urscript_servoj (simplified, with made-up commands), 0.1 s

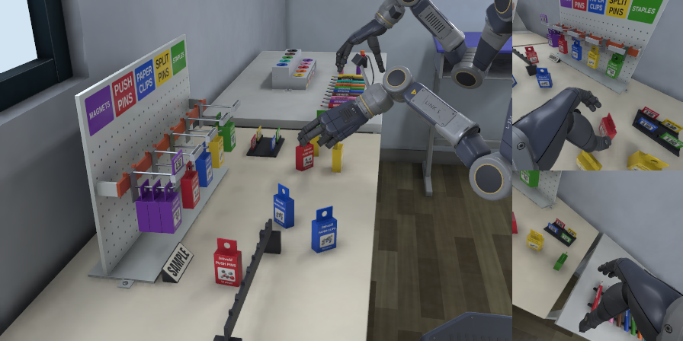R joints 66 46 -50 114 42 -98 10, 462 -324 982, 0 0 -100, 100 0 0, 96, tips 15 -12 123, 21 106 124, 4 106 125, -13 107 122, -28 104 102. L joints -20 18 -19 96 -36 -75 108, 550 11 895, 57 -42 -71, -59 -81 0, 59, tips 15 -9 125, 24 -83 126, 7 -83 125, -10 -40 66, -21 -39 59. Torso joints 570. Base. Camera 385 1330 1388, 21 -89 -40, -98 -22 -3
right: servoj([1.1445, 0.7978, -0.8723, 1.9813, 0.7269, -1.7148, 0.1792])
right: rq_move(0)
right: set_thumb([0.015, -0.012, 0.123])
right: set_index([0.021, 0.106, 0.124])
right: set_middle([0.004, 0.106, 0.125])
right: set_ring([-0.013, 0.107, 0.122])
right: set_little([-0.028, 0.104, 0.102])
left: servoj([-0.3500, 0.3119, -0.3369, 1.6672, -0.6261, -1.3045, 1.8787])
left: rq_move(98)
left: set_thumb([0.015, -0.009, 0.125])
left: set_index([0.024, -0.083, 0.126])
left: set_middle([0.007, -0.083, 0.125])
left: set_ring([-0.010, -0.040, 0.066])
left: set_little([-0.021, -0.039, 0.059])
set_torso([0.570])
set_base([0.000, 0.000, 0.0000])

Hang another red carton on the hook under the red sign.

left: servoj([-0.3559, 0.3235, -0.3371, 1.5597, -0.6418, -1.2289, 1.9426])
left: set_middle([0.007, -0.084, 0.125])
set_base([0.000, 0.000, -0.0001])
